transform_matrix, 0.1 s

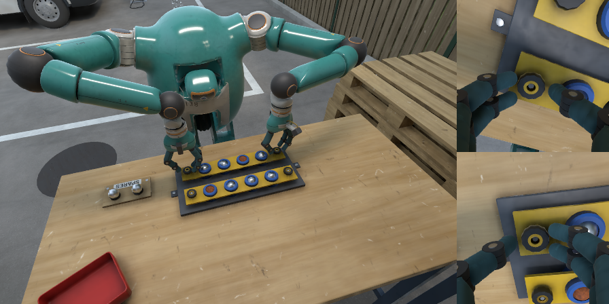R 367 -108 913, 0 -1 -100, 6 100 -1, 32, tips 0 -25 145, 12 24 147, -12 24 147. L 366 202 912, 0 0 -100, 31 -95 0, 31, tips 0 25 145, 12 -24 146, -12 -24 146. Base. Camera 924 -73 1493, -70 14 -70, 24 97 -5
right matrix: -0.998 0.056 -0.001 0.367 0.056 0.998 -0.006 -0.108 0.000 -0.006 -1.000 0.913; gripper: 0.032; thumb: 0.000 -0.025 0.145; index: 0.012 0.024 0.147; middle: -0.012 0.024 0.147
left matrix: 0.952 0.305 -0.001 0.366 0.305 -0.952 0.002 0.202 0.000 -0.002 -1.000 0.912; gripper: 0.031; thumb: 0.000 0.025 0.145; index: 0.012 -0.024 0.146; middle: -0.012 -0.024 0.146
base: 0.000 0.000 0.000

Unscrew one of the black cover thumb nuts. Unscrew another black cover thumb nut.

right matrix: -0.834 0.551 -0.002 0.366 0.551 0.834 -0.006 -0.108 -0.002 -0.006 -1.000 0.913; gripper: 0.031; thumb: 0.000 -0.024 0.145; index: 0.012 0.023 0.147
left matrix: 0.978 -0.207 0.000 0.365 -0.207 -0.978 0.002 0.202 0.000 -0.002 -1.000 0.912; thumb: 0.000 0.024 0.145; index: 0.012 -0.023 0.146
